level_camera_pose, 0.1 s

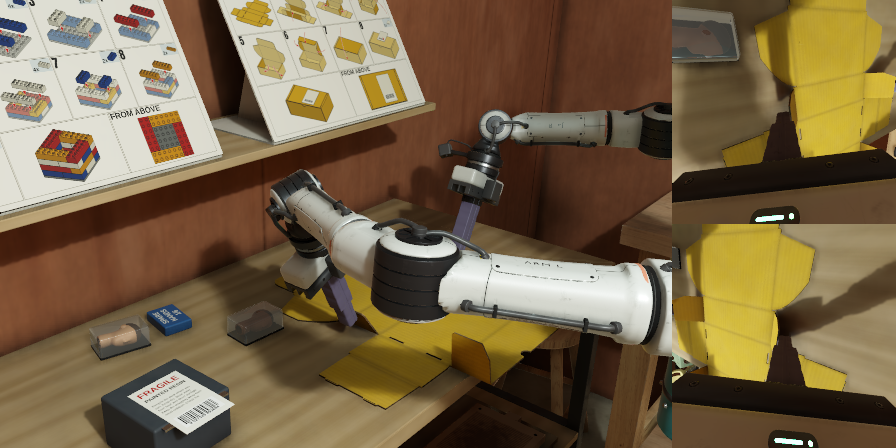R 233 573 1272, -28 90 -33, 60 43 68, 0. L 23 572 1035, 29 90 32, 59 -43 68, 0. Base. Camera 618, 0 37 93, 100 -1 0
R558643568472590467560543568000 L506643509529590532559457568000 B500500500

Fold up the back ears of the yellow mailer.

R554641564473591469560541568000 L510641513527591531560459569000
